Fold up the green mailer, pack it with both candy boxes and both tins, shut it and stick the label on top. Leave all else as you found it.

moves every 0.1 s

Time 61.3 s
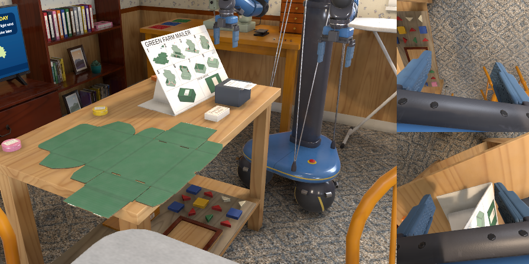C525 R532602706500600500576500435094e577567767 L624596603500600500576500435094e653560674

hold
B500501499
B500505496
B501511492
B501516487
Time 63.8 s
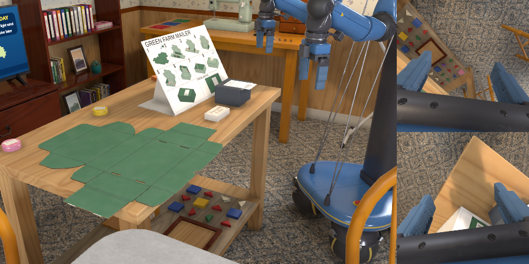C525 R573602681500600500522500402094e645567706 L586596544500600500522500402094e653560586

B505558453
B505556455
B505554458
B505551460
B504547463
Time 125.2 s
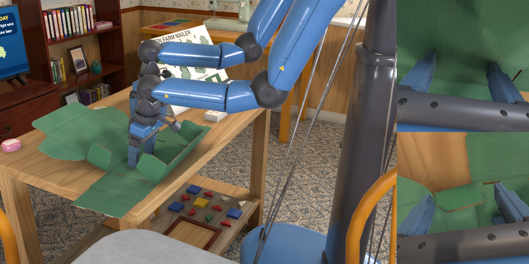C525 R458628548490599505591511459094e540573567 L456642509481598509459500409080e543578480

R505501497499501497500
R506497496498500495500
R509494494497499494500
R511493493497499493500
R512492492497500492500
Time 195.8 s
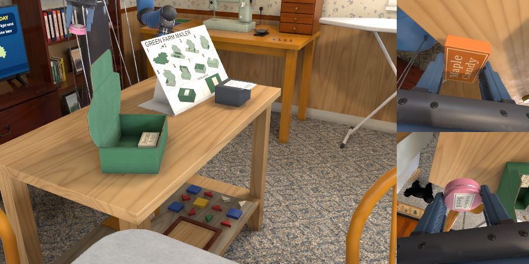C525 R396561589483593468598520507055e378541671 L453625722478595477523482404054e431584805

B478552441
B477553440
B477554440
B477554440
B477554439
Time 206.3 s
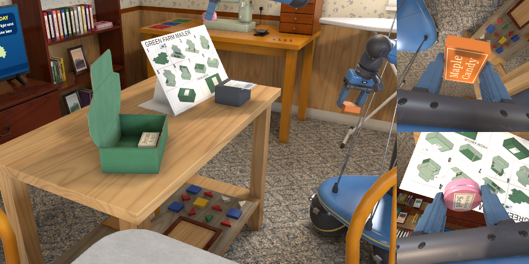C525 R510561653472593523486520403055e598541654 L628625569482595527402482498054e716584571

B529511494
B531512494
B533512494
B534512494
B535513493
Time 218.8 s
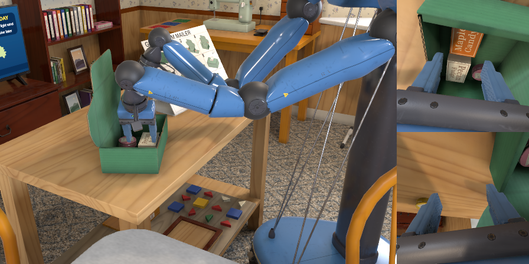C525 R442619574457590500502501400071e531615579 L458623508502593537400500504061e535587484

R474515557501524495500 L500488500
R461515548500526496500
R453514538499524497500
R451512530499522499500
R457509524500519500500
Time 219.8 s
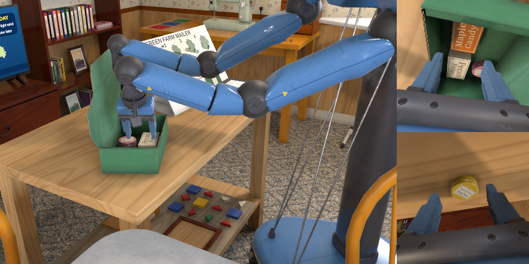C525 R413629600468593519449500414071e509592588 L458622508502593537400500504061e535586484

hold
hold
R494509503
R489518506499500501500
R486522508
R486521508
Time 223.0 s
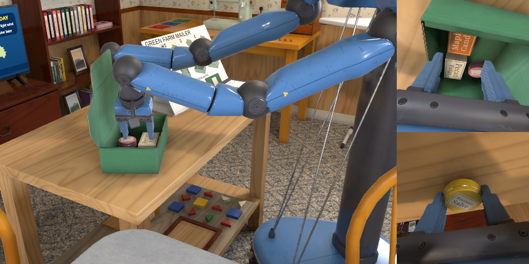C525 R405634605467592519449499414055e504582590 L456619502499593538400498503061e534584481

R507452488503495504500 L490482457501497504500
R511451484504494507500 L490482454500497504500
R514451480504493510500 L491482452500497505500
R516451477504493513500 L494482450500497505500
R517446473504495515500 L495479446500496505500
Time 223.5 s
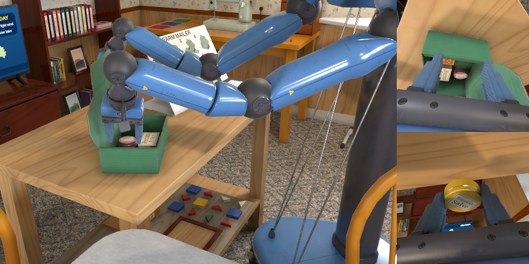C525 R411608595450584520460498408055e511594585 L451610476489592539401490497061e533579467

R518443468503496516500 L497477443500496505500
R519444464502497514500 L499476441499496506500
R521447463502498512500 L501476441499496506500
R527453461501499510500 L503475443498496506500
R535463460501499508500 L505477447498496505500
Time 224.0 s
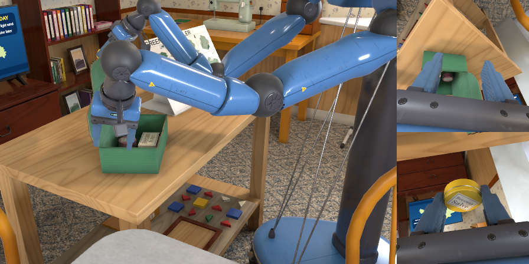C525 R423579576430568520466492406055e516599574 L451597444477590536403479490061e535571450

R544482460502500506500 L505481458499497504500
R547504461502500503500 L504487471499498504500
R540525460501500498500 L502493486
R530540458500500494500
R517547454499499489500
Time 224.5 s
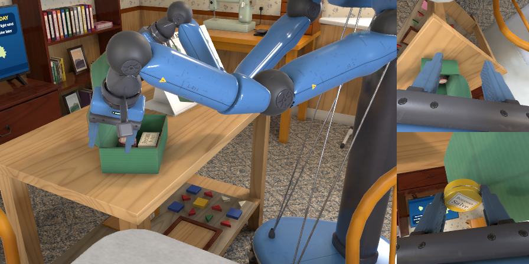C525 R445584554429567520467493406055e529609561 L453590430471589534404474487061e537567443

R507548451498498486500
R499546448497498484500
R494544448497499484500
R491544449497499485500
R490545450497498486500
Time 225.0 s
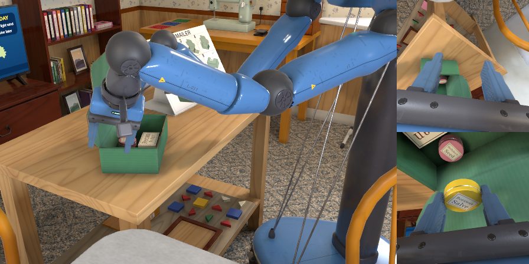C525 R444609526450585516467499405055e530605551 L453591430471590534404474487061e537567444

R490545453496498487500
R491546460496498489500
R494545475497499494500
R497542490
R499532498499499500500
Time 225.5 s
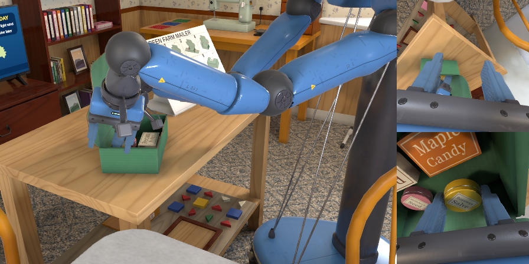C525 R441635509464593512469500405055e527598546 L453591430471590534404474487061e537567444

R500520500
R500510501
R500503501500500500507
hold
hold
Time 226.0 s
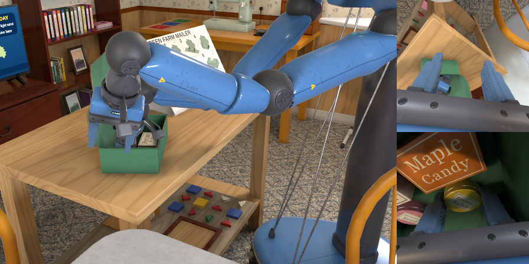C525 R441640509464593511470500405055e527599546 L453591430471590534404474487061e537567444

hold
hold
hold
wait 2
R500496500
R500483500
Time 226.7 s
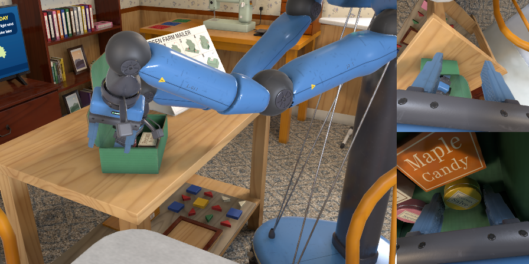C525 R441639509464593511470500405062e527599546 L453591430471590534404474487061e537567444

R501467500
R503456501499498500500
R508456502498495501500
R520471504495488502500
R532489506492481503500
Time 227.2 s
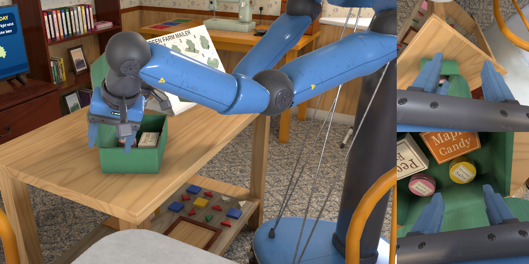C525 R447620510461592501483494402062e528601547 L453591430471590534404474487061e537567444

R536496509491479503500
R534497508492480503500
R526498505494485502500
R513500502497493501500
hold
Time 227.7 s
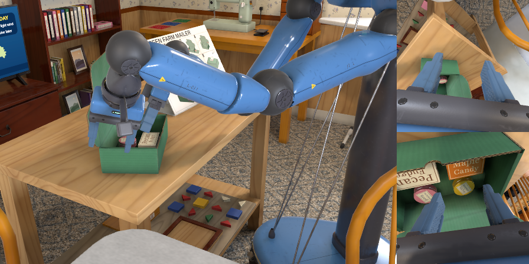C525 R460619513459589480509483402062e538615557 L453591430471590534404474487061e537567444

hold
hold
R501498501 L501498500
R501492501e500493500 L501492500e500493500
R500484500e500484500 L500484500e500484500
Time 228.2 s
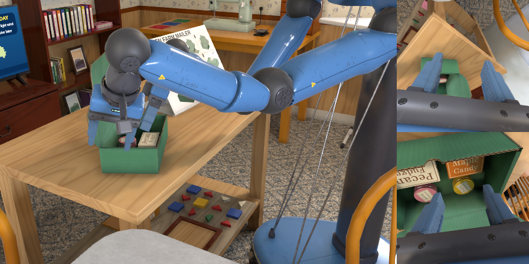C525 R460616513459589481509483402062e538614557 L453588430471590534404474487061e537566443

R500478500e499478499 L500477500e499478500
R501474500e498477499 L501473501e499476500
R501475500e499478499 L501475501e499477500
R500478500e499479499 L500478500e500478500
R500481500e500480500 L500481500e500480500
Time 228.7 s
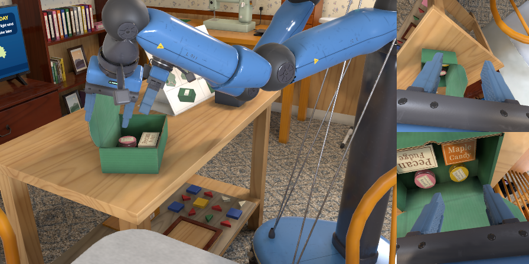C525 R460603513459589481509483402062e537601557 L453575430471590534404474487061e536553443

R500482500e501480500 L500482500e500481500
R500486500e503482502 L500487500e501484501
L500494500
hold
L500500500
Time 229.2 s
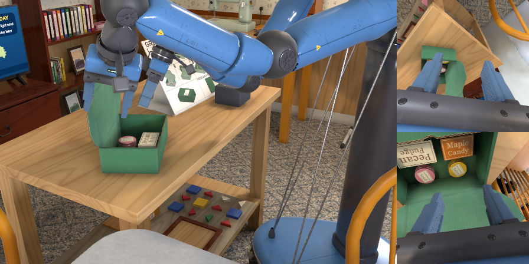C525 R460599513459589481509483402062e538595557 L453571430471590534404474487061e537547444

hold
hold
B500500499
B499500489
B498499472
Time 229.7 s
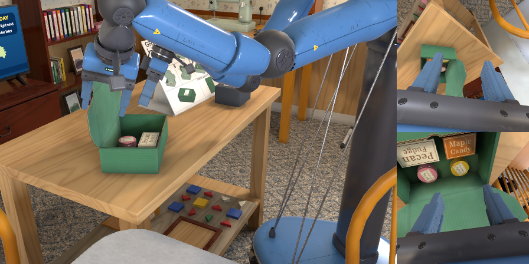C525 R459599517459589482506483402062e538595558 L451571434472589535404474489061e536547445

B498498456
B498497448
L500499503 B497497449
B497498460
B499500478
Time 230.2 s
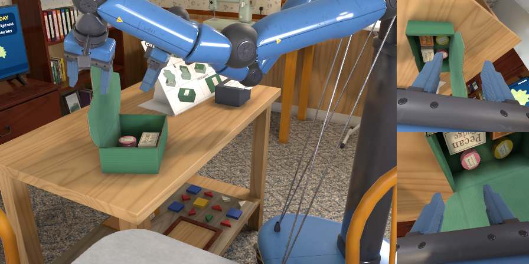C525 R459599547456589489490482402062e544595574 L436571467478590538404474506061e521547462

B502502491
B508506488
B515511477
B520514469
B520513468
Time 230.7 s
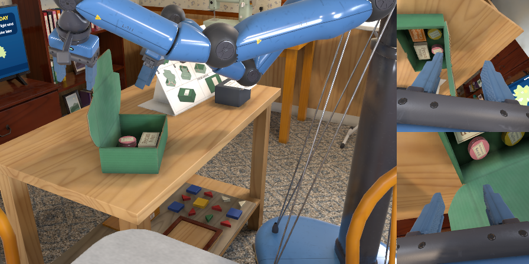C525 R453599554456589492482483403062e541595575 L424571475481590540404474513061e511547465

B517510474
B509506485
hold
hold
hold
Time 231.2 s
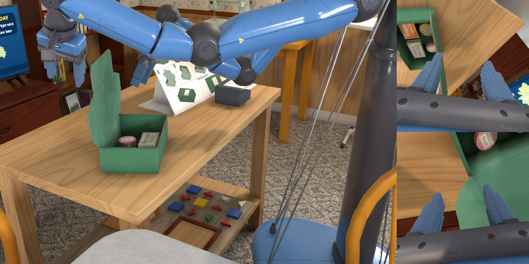C525 R451599558455589494478483404062e539595576 L419570481483590541405474517061e503547468

hold
hold
hold
hold
hold
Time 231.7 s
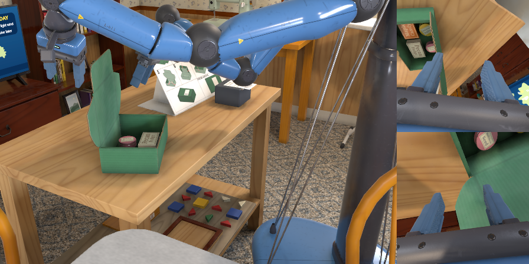C525 R450599558455589494478483404062e539595576 L419571481483590541405474517061e503547468

hold
hold
R496496505500491501497 L505511494503499494497
R491492510501480502496 L511523487506497488496
R487488515502472504500 L518531481508496484500
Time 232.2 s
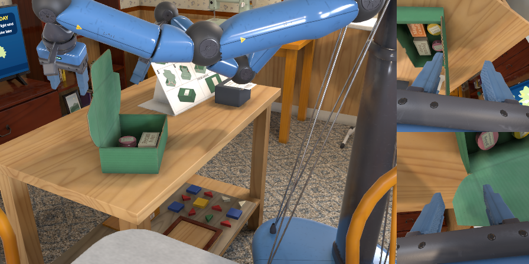C525 R448597561456588486499484401062e537594578 L422577477492588546402484513061e503546465

R485485517502466506500 L522534482509495482500
R486484518502464506500 L519529493506495486497
R486484518502463506497 L513521505502495492500
R486485516501463506500 L507512507500497496497
R486486513500463507497
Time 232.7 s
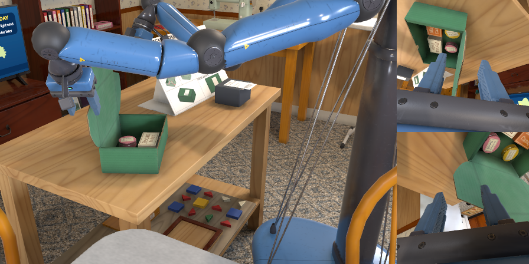C525 R440588570465584460564490424052e527586590 L430589476504585553400502505051e504550462

R487486507500463508500 L500499500500500500497
R488487502500463508497
R490495499499464506500 L501499499500500501497
R493504497498465504497
R496511497498472502500 L500500500500500500497
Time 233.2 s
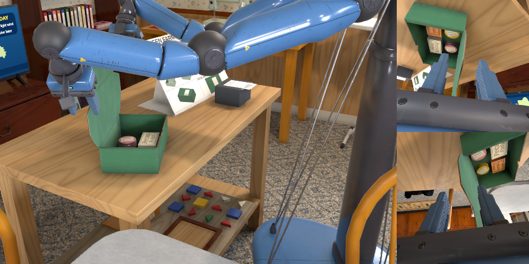C525 R434586570491580441598498481046e515568597 L430589475504585553400501505042e505551462

R499514498499480501497
R501510498500489501500 L500499500500501500497
R501503499500497501497 L501499500
R501500500500500500500 L501499500500500500497
R500500500500500500497
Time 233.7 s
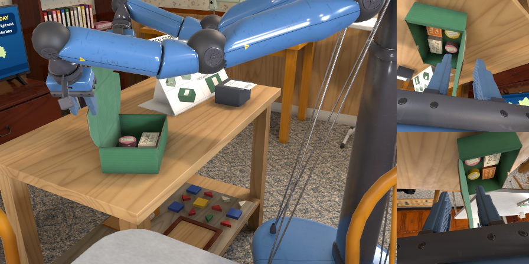C525 R434590569499580440600498495037e512563597 L430589475504585553400502505036e505550462

R500499500 L500499500500500500497
R500500500500500500497
L500500500500500500497
R499503497500500500496 L500504503
R498511490 L500513508500499500500
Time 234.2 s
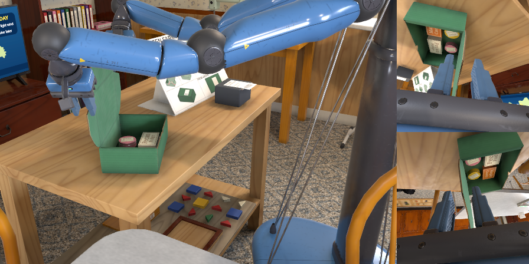C525 R434591568499580440600498495030e512562597 L429591476504585553400502505030e504550462

R497518485 L501520512
R498521484 L501522513
R499516488500500500495 L501517510501500500495
R500508495 L501508505
R501501499501500500495 L500500501500500500495
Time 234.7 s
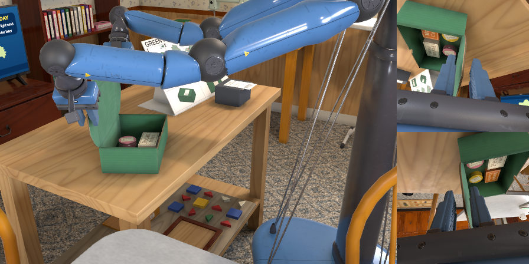C525 R433599563499580440600498496020e513564593 L430599481504584553400502504020e506555465

hold
R501499500500500500495 L501499500500500500495
R500500500
R500500500500500500495 L500500500500500500495
hold
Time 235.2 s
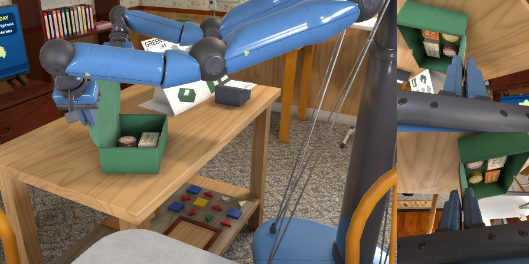C525 R433599562499580440600498496010e513564593 L430599481504585553400502504010e506555465

R500499500500500500497 L500499500500500500497
hold
R501499500500500500497 L500499500500500500497
hold
R502499499500504500500 L502499500500496500500
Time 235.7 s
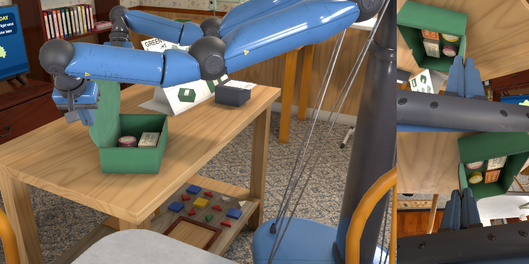C525 R433599563498580440600498495006e513564593 L429599481504585553400502504005e505554465

R505499498500512500500 L506499501500488500505
R509500497500518500500 L509499502499481500500
R511499496500521500500 L511499503499478500500
R511499495500523500500 L512499504500477500500
R511500494500523501500 L511500505500477500500
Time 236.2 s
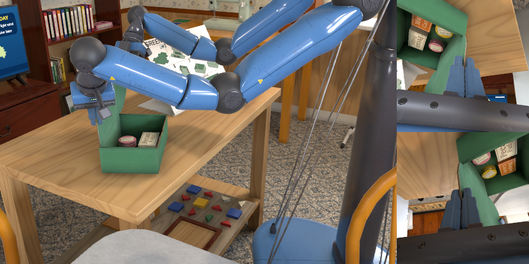C525 R438599562476580445591499458006e524581591 L434599481484585550406502466006e516575466

R510501493500523501500 L510500506500477501500
R510501491500523501500 L510500508501477502500
R510500490500523502500 L511501509501477502500
R510501491500523502500 L511501509501477502500
R509501491499523503500 L510502508501477502500
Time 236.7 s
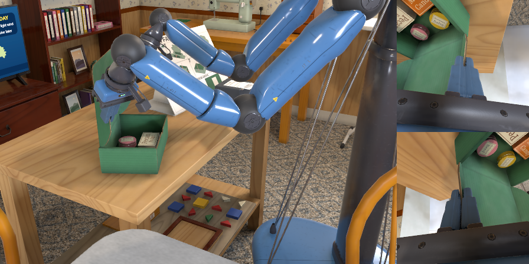C525 R443599558452579461564501423006e537594586 L440598485461584538429499429003e529591472

R508502490499523504500 L509503508501477503505
R508503489499523504500 L509504509501477504500
R508503489499523505500 L509505510502477505500
R508504489499522506500 L509505510502478505500
R508505489498522506500 L508506510503478505500
